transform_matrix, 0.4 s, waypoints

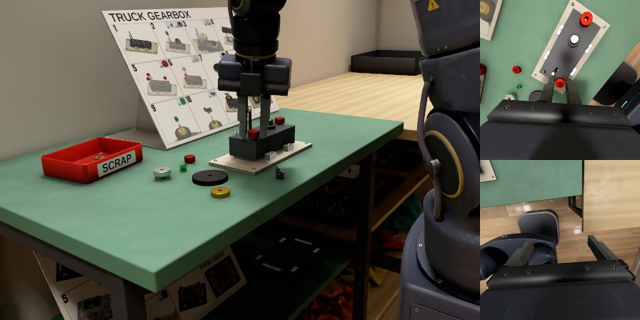R 266 -277 217, 0 0 -100, 0 -100 0, 110. L 447 85 67, 16 -14 -98, -88 -47 -8, 23. Camera -22 703 263, 60 -74 -31, -78 -62 -3
right matrix: 1.000 0.000 -0.002 0.266 0.000 -1.000 0.000 -0.277 -0.002 0.000 -1.000 0.217; gripper: 0.110
left matrix: 0.444 -0.882 0.161 0.447 -0.874 -0.465 -0.138 0.085 0.196 -0.080 -0.977 0.067; gripper: 0.023

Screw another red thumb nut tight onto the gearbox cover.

right matrix: 1.000 0.000 -0.001 0.266 0.000 -1.000 0.000 -0.276 -0.001 0.000 -1.000 0.218
left matrix: 0.388 -0.909 0.155 0.447 -0.903 -0.408 -0.132 0.084 0.183 -0.089 -0.979 0.067; gripper: 0.014
